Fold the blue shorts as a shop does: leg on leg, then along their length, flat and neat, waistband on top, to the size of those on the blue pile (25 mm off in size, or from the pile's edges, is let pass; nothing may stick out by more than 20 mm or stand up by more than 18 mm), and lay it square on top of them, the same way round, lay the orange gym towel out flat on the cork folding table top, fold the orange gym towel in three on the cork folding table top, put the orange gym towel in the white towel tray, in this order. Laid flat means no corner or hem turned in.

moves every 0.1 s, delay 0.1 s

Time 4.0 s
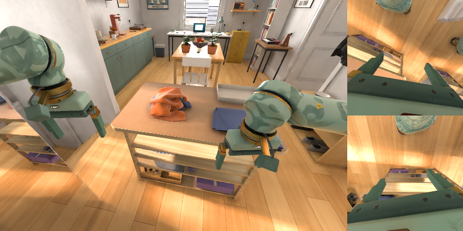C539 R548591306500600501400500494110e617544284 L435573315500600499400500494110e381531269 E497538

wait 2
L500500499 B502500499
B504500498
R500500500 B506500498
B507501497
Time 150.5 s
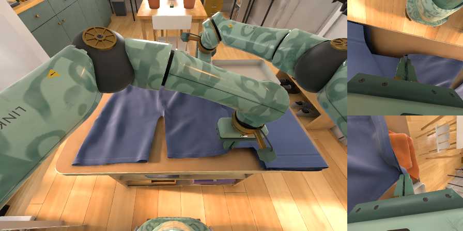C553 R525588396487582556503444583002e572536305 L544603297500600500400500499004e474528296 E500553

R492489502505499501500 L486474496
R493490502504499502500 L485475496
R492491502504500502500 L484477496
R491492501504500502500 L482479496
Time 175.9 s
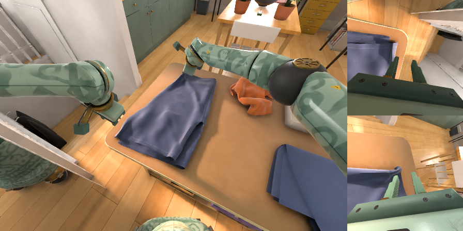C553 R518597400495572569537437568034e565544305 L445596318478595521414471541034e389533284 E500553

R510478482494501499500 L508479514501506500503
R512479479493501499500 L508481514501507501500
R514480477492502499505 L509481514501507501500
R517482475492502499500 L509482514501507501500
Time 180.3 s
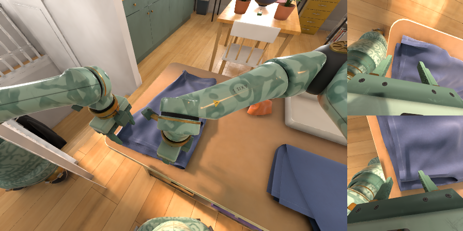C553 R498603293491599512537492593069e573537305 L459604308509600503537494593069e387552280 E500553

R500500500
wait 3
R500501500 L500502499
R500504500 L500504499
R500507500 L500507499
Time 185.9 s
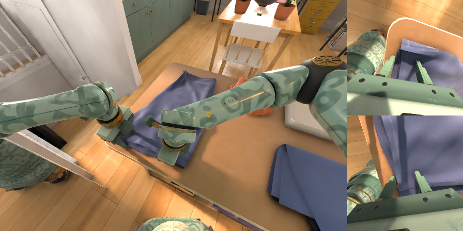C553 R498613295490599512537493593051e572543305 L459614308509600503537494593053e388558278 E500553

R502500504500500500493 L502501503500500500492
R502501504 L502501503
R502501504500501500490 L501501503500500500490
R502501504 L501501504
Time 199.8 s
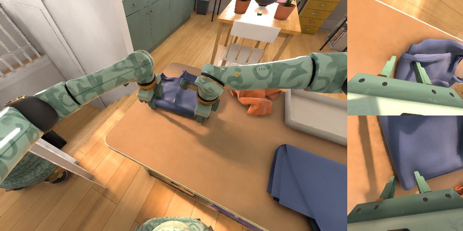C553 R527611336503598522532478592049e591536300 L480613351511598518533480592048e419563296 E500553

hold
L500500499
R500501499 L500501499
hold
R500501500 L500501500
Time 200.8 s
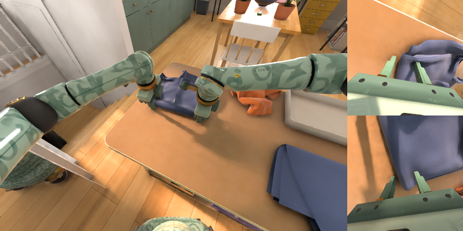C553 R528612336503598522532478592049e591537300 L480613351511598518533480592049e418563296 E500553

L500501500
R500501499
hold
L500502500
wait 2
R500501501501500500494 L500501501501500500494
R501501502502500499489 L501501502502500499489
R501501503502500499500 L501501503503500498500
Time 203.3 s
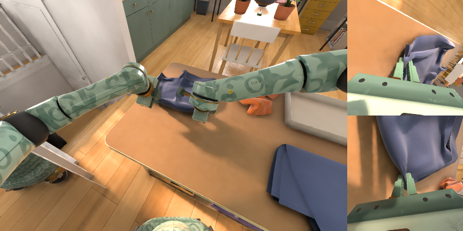C553 R529611340513588546528452583009e587534302 L482613356522588542529453584010e412570290 E500553

L500501500500500500495
hold
hold
R501495499500500501500 L500495500500499501500
R500487499500499502500 L499486499500499502500
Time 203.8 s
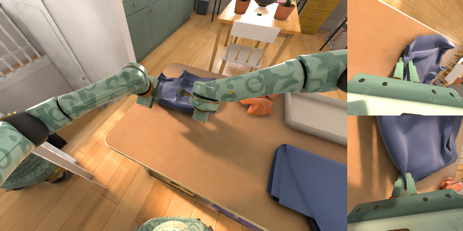C553 R529611340514588546528452583009e587534302 L482613355522588542529453583010e412570290 E500553

R500476498500498503500 L499475496501498504500
R499467496501497504500 L498467493502497504500
R499463493501496503500 L498463489502496502500
R498462491501496501500 L497462487501495501500
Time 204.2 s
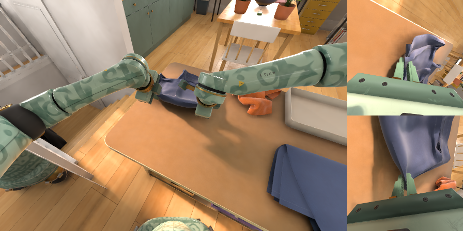C553 R529602339508588547528453584009e591529299 L481603354517588544528453583009e411565292 E500553

R498462491502496499500 L496462484501495500500
R498463491502496499500 L495463482501496500500
R498463491501496500500 L495463482501496500500
R497462493501495500500 L495462483501495500500
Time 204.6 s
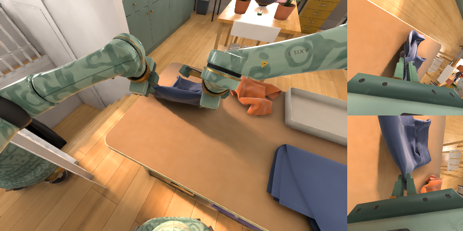C553 R528585335505587549522451584009e595519296 L480587347514587547523451584009e408556294 E500553

R497462494502494499500 L495462484502494500500
R497462495502494499500 L496462484502493500500
R497462496502493500500 L496462484501493500500
R497462496502493500500 L496462484501493500500
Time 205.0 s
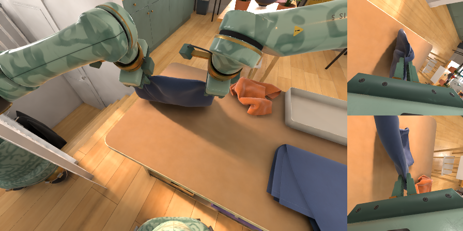C553 R527569332501586552515449585009e597510292 L478571340510585551515448584009e406543295 E500553

R497462497503493500500 L496462484502493500500
R497462497503494500500 L496462484502493500500
R498465497502494500500 L497464486502494500500
R498468498502494500500 L497468487501494500500
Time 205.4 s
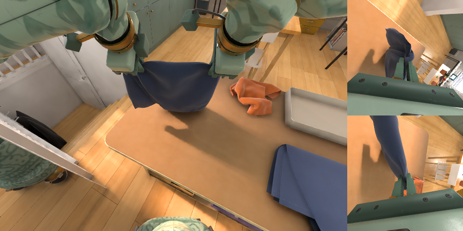C553 R526553331496584554506446584009e599503287 L476554334504584554506445584009e405527295 E500553

R499477499502496500500 L498478491501496500500
R499485500501498500500 L498485494501498500500
R499493500 L499493497
R500497499501499500500 L500497499500499500500
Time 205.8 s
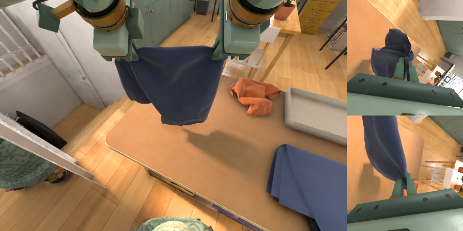C553 R525542331492583555501444583009e600499285 L475544330501583556501444583009e405516293 E500553

hold
hold
hold
hold
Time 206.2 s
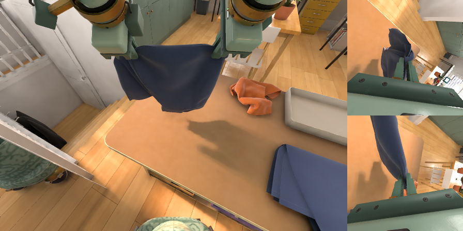C553 R525542331492583556500444583009e601499284 L476543330501583556501444583009e406516292 E500553

hold
hold
hold
hold
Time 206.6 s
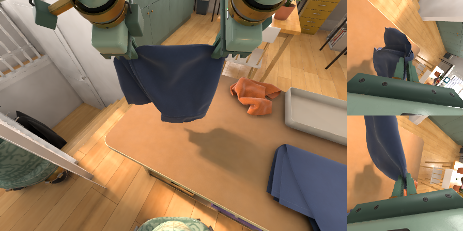C553 R525542331492583556501444583009e601499284 L476543330501583556501444583009e406516292 E500553

hold
hold
hold
hold
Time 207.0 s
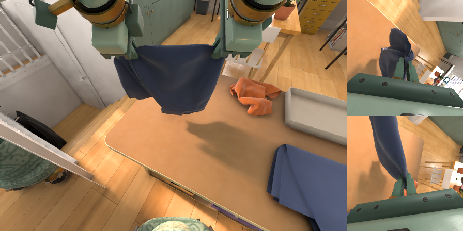C553 R525542331492583556500444583009e601499284 L476543330501583556501444583009e406516292 E500553

hold
hold
hold
hold
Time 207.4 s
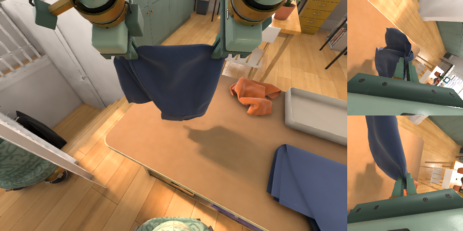C553 R525542331492583556500444583009e601499284 L476543330501583556501444583009e406516293 E500553

hold
hold
hold
hold
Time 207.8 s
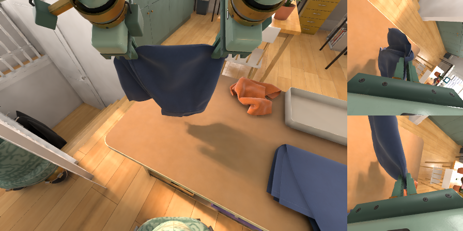C553 R525542331492583556500444583009e601499284 L476543330501583556501444583009e406516292 E500553

hold
hold
hold
hold
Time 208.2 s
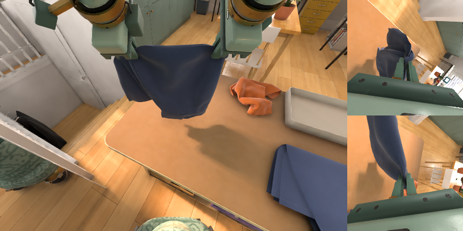C553 R525542331492583556500444583009e601499284 L476543330501583556501444583009e406516292 E500553

hold
hold
B499499499
B495496496
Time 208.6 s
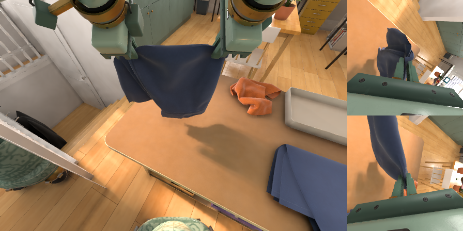C553 R525542331492583556500444583009e601499284 L476543330501583556501444583009e406516292 E500553

B489493492
B483489487
B477484482
B472480478
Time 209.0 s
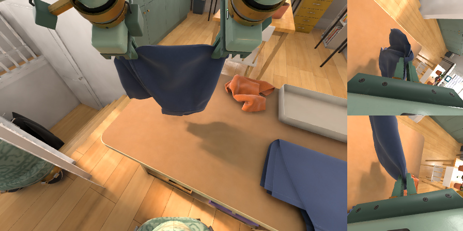C553 R525542330492583556500444583009e601499284 L476544330501583556500444583009e406516292 E500553

B467477474
B462475471
B458473469
B455470466
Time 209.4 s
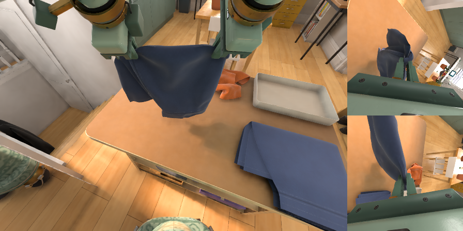C553 R525542330492583556500444583009e601499284 L476544330501583556501444583009e406516292 E500553

B453469464
B450467462
B450467462
B450467462
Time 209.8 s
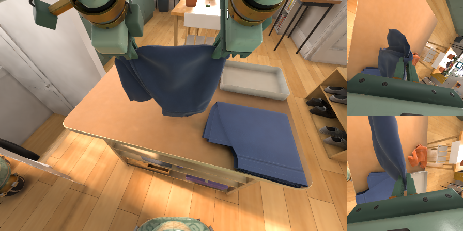C553 R525542330492583556500444583009e601499284 L476544330501583556500444583009e406516292 E500553

L499499499 B451468463
B453469464
B456470465
B458472468
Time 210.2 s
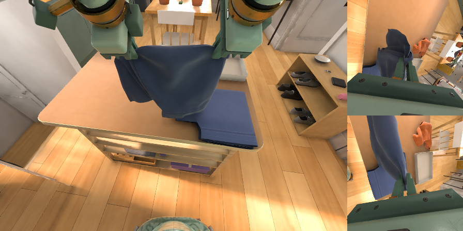C553 R525542331492583556500444583009e601499284 L475543330501583556500444583009e405516293 E500553

B462475472
B468478475
B472481478
B478485483
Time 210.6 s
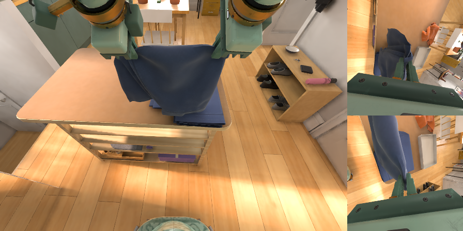C553 R525542331492582556500444583009e601499285 L475543330501583556500444583009e405516293 E500553

B484489488
B490493492
hold
hold
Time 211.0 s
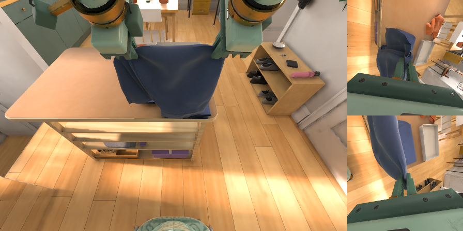C553 R525542331492582556500444583009e601499285 L475543330501583556500444583009e405516293 E500553

hold
hold
hold
hold
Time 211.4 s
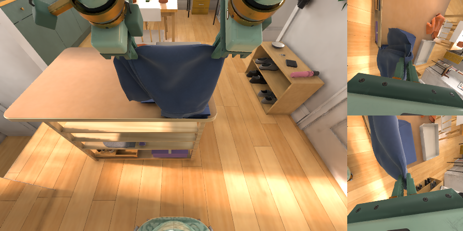C553 R525542331492583556500444583009e601499284 L475543330501583556500444583009e406516292 E500553

hold
hold
hold
hold
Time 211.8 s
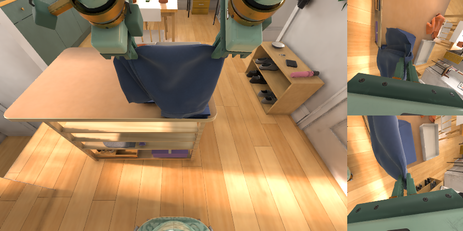C553 R525542331492583556500444583009e601499284 L475543330501583556500444583009e406516292 E500553

hold
hold
hold
hold
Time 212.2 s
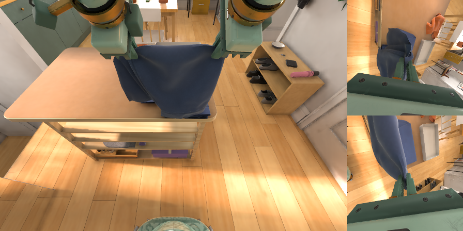C553 R525542331492583556500444583009e601499284 L475543330501583556500444583009e406516292 E500553

hold
hold
hold
hold
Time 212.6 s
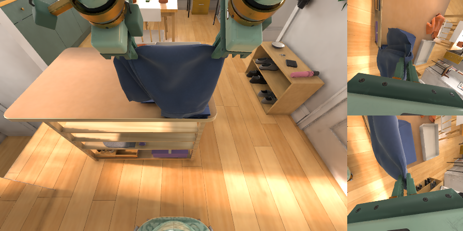C553 R525542331492583556500444583009e601499284 L475543330501583556500444583009e406516292 E500553

hold
hold
hold
hold
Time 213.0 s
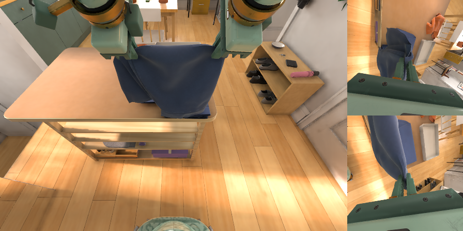C553 R525542331492583556500444583009e601499284 L475543330501583556500444583009e406516292 E500553

hold
hold
hold
hold
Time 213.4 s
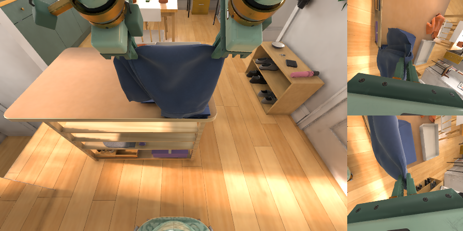C553 R525542331492583556500444583009e601499284 L475543330501583556500444583009e406516292 E500553

hold
R501503494499500500500 L501503494499500500500
R502508488498500500500 L501508489498500500500
R503513483496501500500 L502513485496501500500
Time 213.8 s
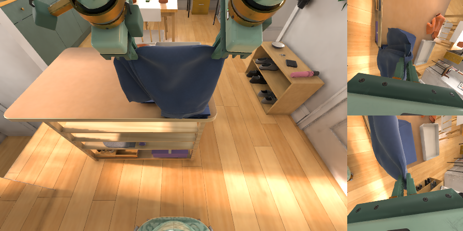C553 R525543330492583555500445583009e601499284 L476544329501583555500445583009e406516292 E500553

R503519481495502500500 L503519483494501500500
R503525485494501500500 L503525486494501500500
R502529490493501500500 L502528491493501500500
R502531494493501500500 L501531495493501501500
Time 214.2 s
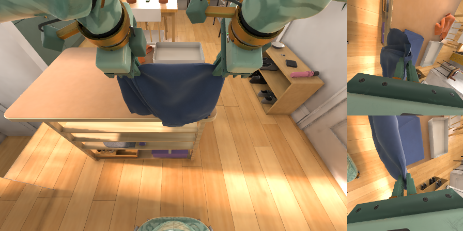C553 R527551323493586550501450587009e603502285 L477553323502587549501451587009e405518293 E500553

R501532495493500500500 L501533496493500501500e501525506
R501533495493500501500 L501533496493500500500e499525504
R501533496493501501500 L501532498494501500500e498523502
R501532498493501500500 L501531499494500500500e500524502
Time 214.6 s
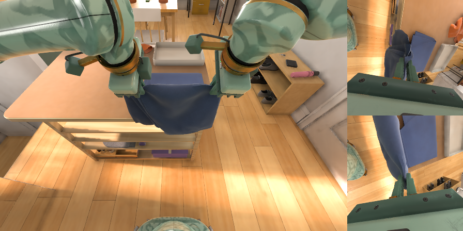C553 R527565321493591540502460592009e603509288 L477567321501592540502460592009e406527295 E500553

R501531501493500500500 L501531501493500500500
R502531504493500500500 L501531504493500500500
R502530506494500500500 L501530506493500500500
R501527507494500501500 L501528507494500500500
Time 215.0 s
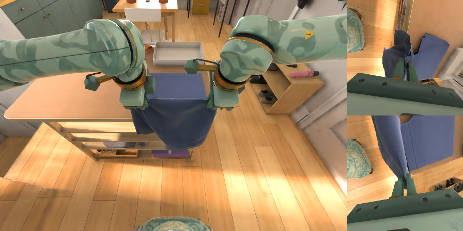C553 R528580322493595530502470595009e602517292 L478581322502595530502470595009e406538296 E500553

R501524507494500501500 L501524508495500500500
R501518506496500500500 L501517506496500500500
R501511503498500500500 L501510504
L500504501499500500500
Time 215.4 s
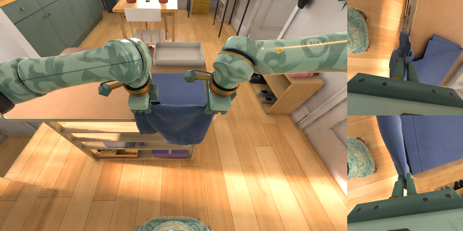C553 R528591325493597522502478598009e601524294 L478592325501598521502478598009e408546296 E500553

R500500500
hold
R500499499
hold
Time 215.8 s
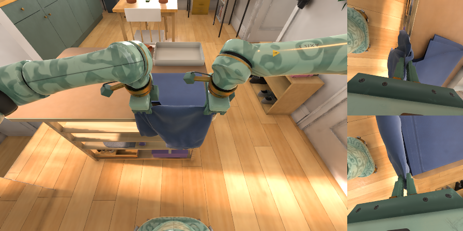C553 R528592326493597521502479598009e601525294 L478594326502598521502479598009e408547296 E500553

hold
hold
hold
hold
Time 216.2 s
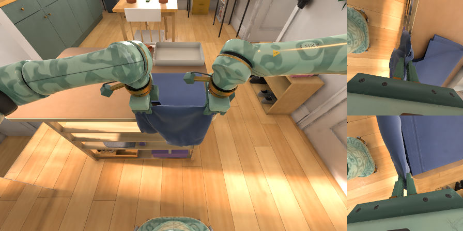C553 R528592325493597521502479598009e601525294 L478594326502598521502479598009e408547296 E500553

hold
hold
hold
hold
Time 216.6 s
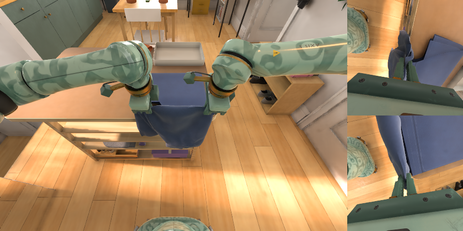C553 R528592325493597521502479598009e601525294 L478593326502598521502479598009e408547296 E500553

hold
hold
hold
hold
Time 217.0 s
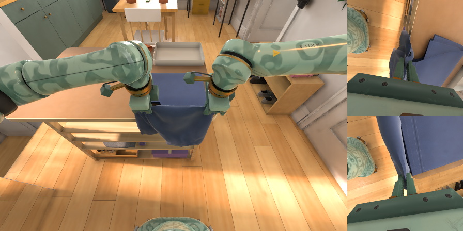C553 R528592325493597521502479598009e601525294 L478593326502598521502479598009e408547296 E500553

hold
hold
hold
hold
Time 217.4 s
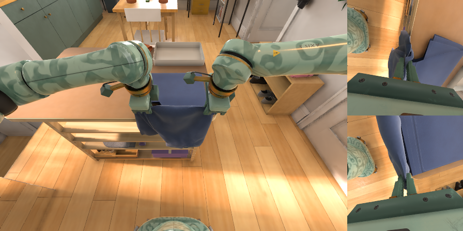C553 R528592325493597521502479598009e601525294 L478594326502598521502479598009e408547296 E500553

hold
hold
hold
hold
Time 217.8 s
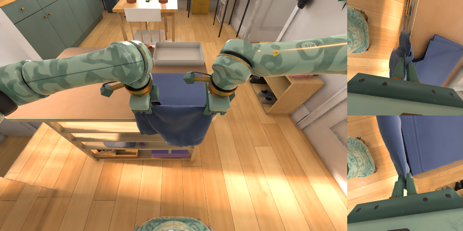C553 R528592325493597521502479598009e601525294 L478594326502598521502479598009e408547296 E500553

B501500500
B504500500
B506500500
B508500500
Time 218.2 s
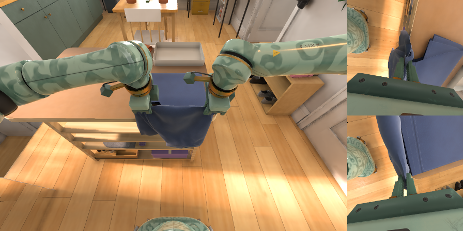C553 R528592326493597522502479598009e601525295 L478593326502598521502479598009e408547296 E500553

B510500500
B512500500
B513500500
B515500500
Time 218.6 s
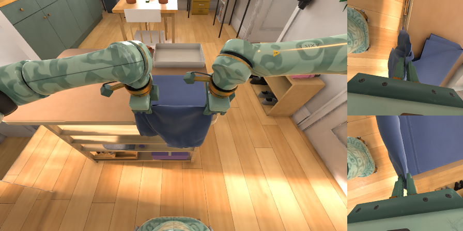C553 R528592325493597521502479598009e601525295 L478593326502598521502479598009e408547296 E500553

B517501500
B518501500
B520500500
B521500500
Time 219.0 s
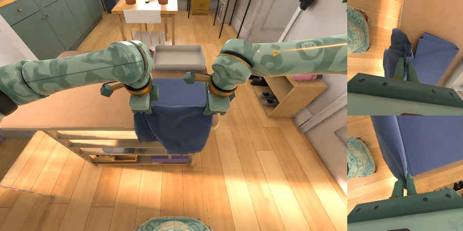C553 R528592325493597521502479598009e601525294 L478594326502598520502479598009e408547296 E500553

B522500499
B522500499
B523501500
B524501500
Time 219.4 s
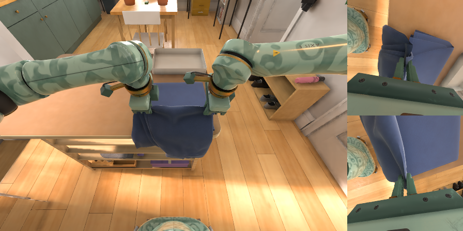C553 R528592325493598521502479598009e601525294 L478594325502598520502480598009e408547296 E500553

B524500500
B523500500
B523501500
B523501500
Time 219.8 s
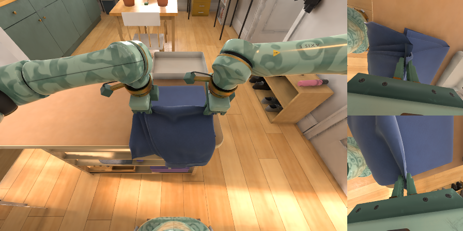C553 R528592325493598521502479598009e601525294 L478594325502598520502480598009e408547296 E500553

B523500500
B522500500
B521500500
B520500500
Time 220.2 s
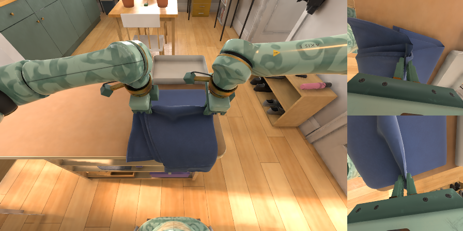C553 R528592325493597521502479598009e601525294 L478593326501598520502480598009e408547296 E500553

B519501500
B517501500
B515500500
B514500500
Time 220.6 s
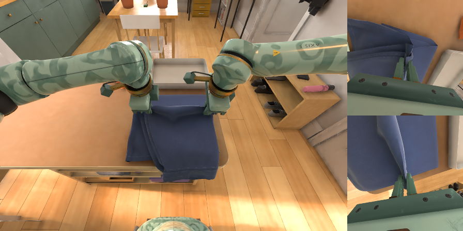C553 R528592325493597521502479598009e601525294 L478594325502598520502480598009e408546296 E500553

B513500500
B511500500
B508500500
B506500500
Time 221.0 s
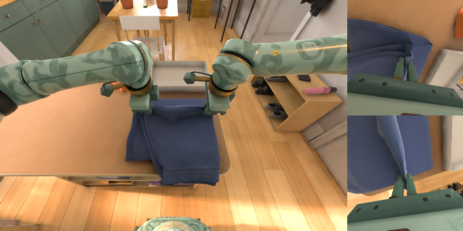C553 R528592325493597521502479598009e601525294 L478594326501598520502480598009e408546296 E500553

L500499499 B505500500
hold
hold
hold
